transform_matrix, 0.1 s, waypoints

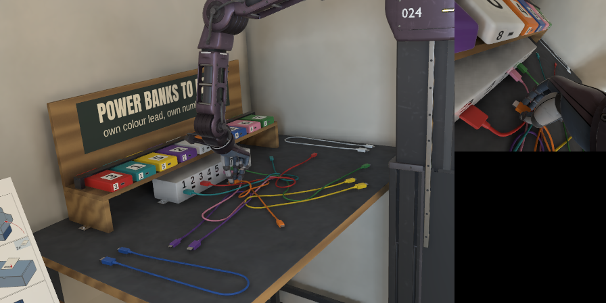R 58 -514 871, 0 0 -100, -100 0 0, 10, tips 12 27 105, 20 50 106, 5 50 105, -8 36 47, -18 35 42. Base. Camera 1058 238 1322, -76 -58 -29, -59 81 -9
matrix: -0.003 -1.000 0.003 0.058 -1.000 0.003 -0.002 -0.514 0.002 -0.003 -1.000 0.871; gripper: 0.010; thumb: 0.012 0.027 0.105; index: 0.020 0.050 0.106; middle: 0.005 0.050 0.105; ring: -0.008 0.036 0.047; little: -0.018 0.035 0.042
base: 0.000 0.000 0.000

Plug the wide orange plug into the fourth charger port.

matrix: -0.028 -1.000 0.000 0.080 -1.000 0.028 0.005 -0.461 -0.005 0.000 -1.000 0.889; gripper: 0.000; thumb: 0.015 0.050 0.096; index: 0.018 0.038 0.101; middle: 0.004 0.037 0.099; little: -0.018 0.035 0.043
